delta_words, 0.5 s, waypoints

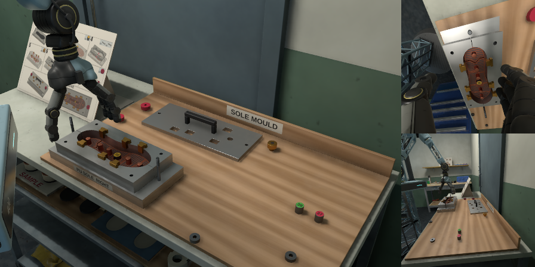R -313 587 949, 11 98 -14, 79 -1 62, 142, tips 0 -84 177, 30 81 179, 0 81 178, -30 81 179. Base. Camera 729, 0 55 84, 100 0 0

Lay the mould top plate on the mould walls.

R right 46 up 3 away 24 tipaway 1 cw 24 tipleft 1 close 33t500514499i500481499m500480499r500480499 B500500500
